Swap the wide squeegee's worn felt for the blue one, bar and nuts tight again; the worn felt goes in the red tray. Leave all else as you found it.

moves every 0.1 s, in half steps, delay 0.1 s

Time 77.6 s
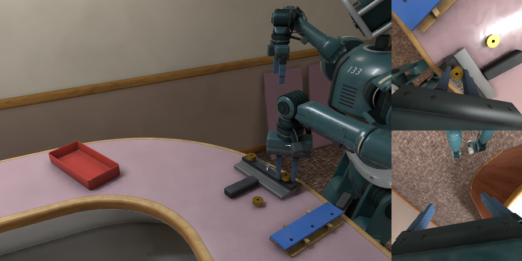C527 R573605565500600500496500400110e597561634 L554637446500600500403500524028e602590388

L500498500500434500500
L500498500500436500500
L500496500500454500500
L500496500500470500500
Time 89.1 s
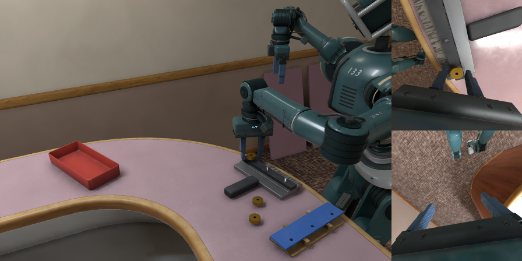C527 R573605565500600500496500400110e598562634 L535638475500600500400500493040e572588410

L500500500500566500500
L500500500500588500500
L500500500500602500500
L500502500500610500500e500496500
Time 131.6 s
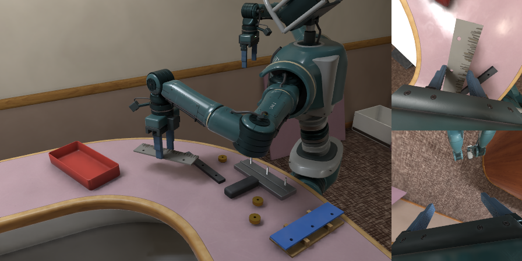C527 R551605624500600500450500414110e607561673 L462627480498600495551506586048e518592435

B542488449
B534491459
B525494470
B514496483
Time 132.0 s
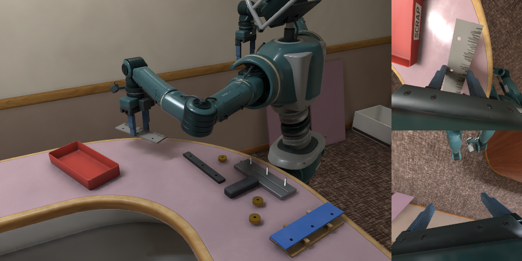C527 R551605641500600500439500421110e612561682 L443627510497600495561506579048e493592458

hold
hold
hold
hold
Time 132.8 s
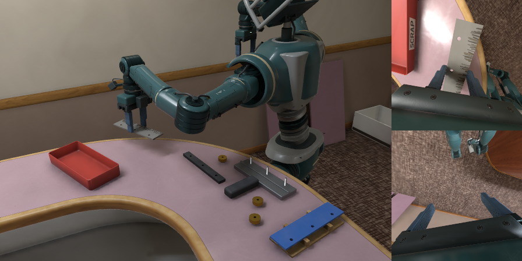C527 R552605641500600500438500422110e613561683 L443627512497600495562506578048e492592460

hold
L483500486
L464502471
L444502458
L431502449500500500500
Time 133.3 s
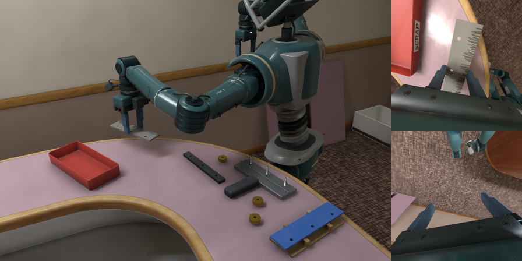C527 R551605642500600500438500422110e613561683 L435628506497600495562505578048e491591460

L428504446502500499500
L426504445
L425502443
L425502443
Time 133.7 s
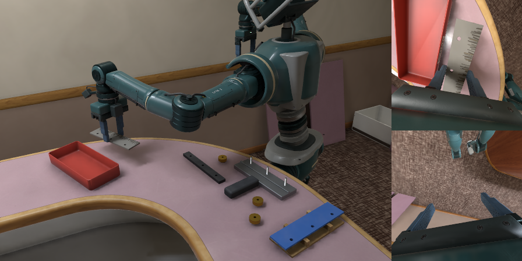C527 R551605642500600500438500422110e613561683 L419628494498600497562504578048e486591464

L426504445500500500500
L431504447
L444502458
L460502470
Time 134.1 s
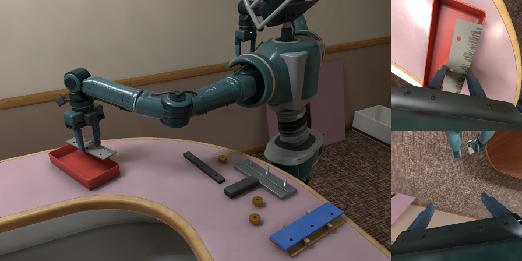C527 R551605642500600500438500422110e613561683 L406629484499600497562503579048e477591473

L479500485
hold
hold
hold
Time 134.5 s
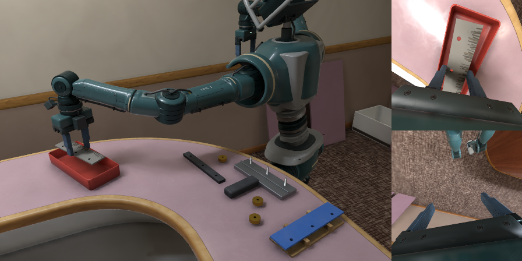C527 R551605642500600500438500422110e613561683 L402629481498600497562504578048e476591475

hold
L501512502502506499500
L501526504502512499500
L501536504500510500500
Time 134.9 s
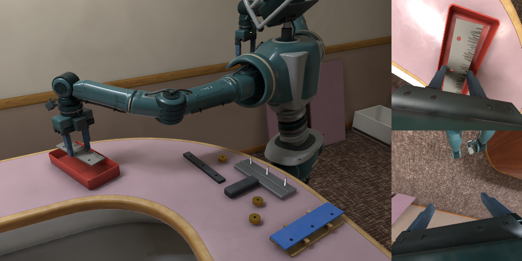C527 R551605642500600500438500422110e613561683 L402633482498600497566503575048e476592474

L501538502
L500538500500502500500
L500536500
L500532500
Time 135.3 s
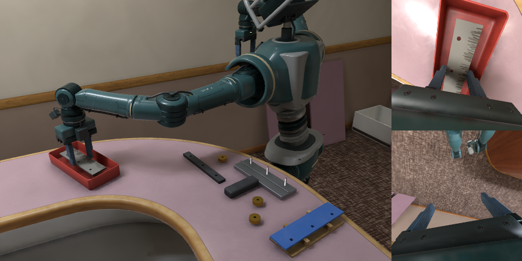C527 R551605642500600500438500422110e613561683 L402641482498600497567504574048e477593473

L500526500
L500518500
L500510500500500500510
L500504500500500500504
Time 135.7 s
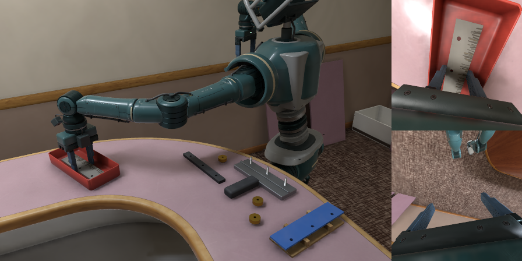C527 R551605642500600500438500422110e613561683 L402645482498600497567503574055e477594473

hold
hold
hold
hold
L500478500
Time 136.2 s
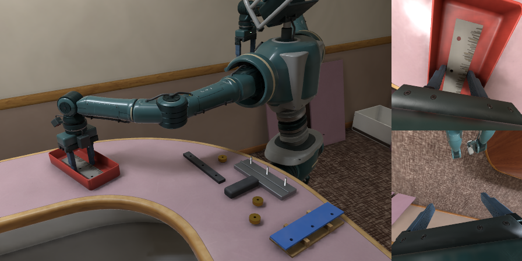C527 R551605642500600500438500422110e613561683 L402644482498600497567503574052e477594473

L500452500
L500434500
L500426500
L500436500
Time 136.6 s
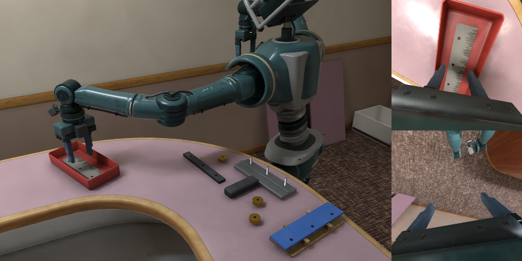C527 R551605642500600500438500422110e613561683 L402631482498600497567503574052e476592474

L500452500500500500500
L500474500
hold
hold
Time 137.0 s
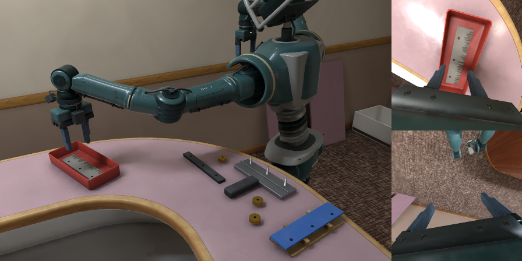C527 R551605642500600500438500422110e613561683 L402625482498600497567503574052e475591476

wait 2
B499500501
B497500506
B492499516
B487497529
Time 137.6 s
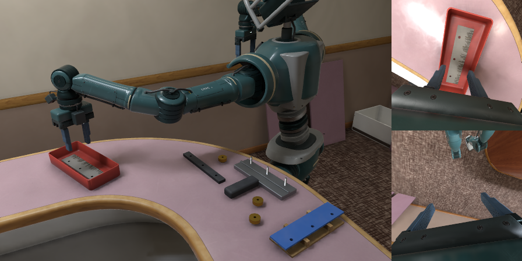C527 R551605641500600500439500421110e611561683 L404625479498600497566503575052e478591473

B481495541
B477495550
B473494558
B470493565
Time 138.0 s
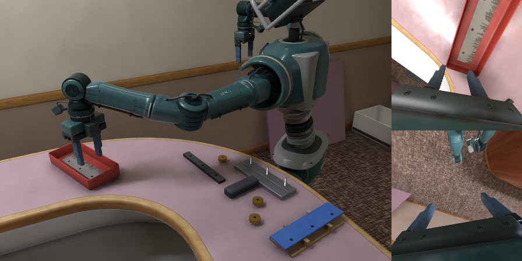C527 R548605630500600500452500412110e602561681 L428625447498600497554503584052e502591454

B467492571
B466491574
B465491576
B466491575
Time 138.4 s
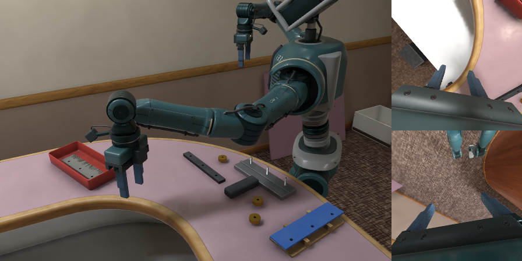C527 R548605615500600500473500404110e588561677 L472625410499600497533503594052e542591433

B467492572
B469492568
B472493562
B475494554
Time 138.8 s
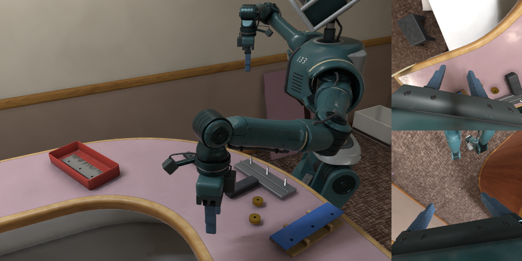C527 R550605602500600500492500400110e576561670 L514625386499600497515503599052e583591421

B479496544
B484497533
B490498522
L498500501 B496499511
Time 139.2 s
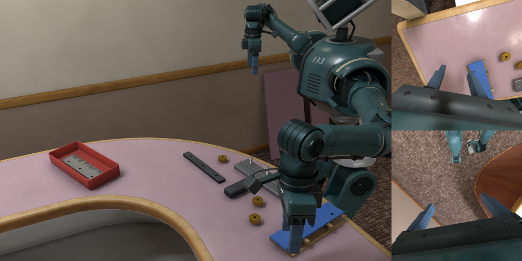C527 R553605594500600500504500400110e571561665 L545625376500600497502503600052e605591419

hold
hold
hold
hold
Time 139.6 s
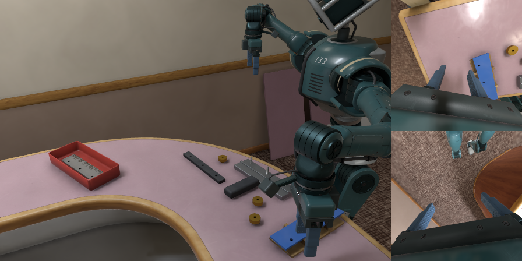C527 R552605594500600500506500400110e571561665 L546625375500600497501503600052e605591419

hold
hold
L509504522500486500503
L518506549500470500507
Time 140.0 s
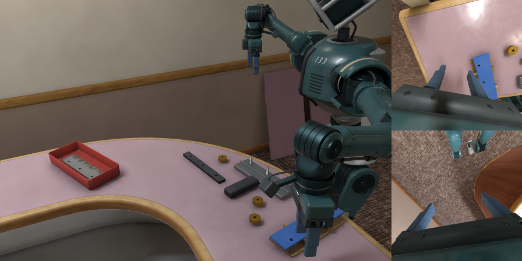C527 R552605594500600500506500400110e571561665 L547625376500600497500503600052e608591419

L527510571500458500500
L532512589502448499504
L534514596502444499500
L533516592502446499500
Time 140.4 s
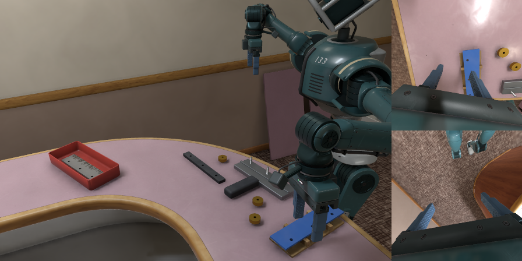C527 R553605594500600500506500400110e571561665 L553627392501600496466504594063e623591417

L525522564502462499500
L512528534502480499500
L504520513
L501508504
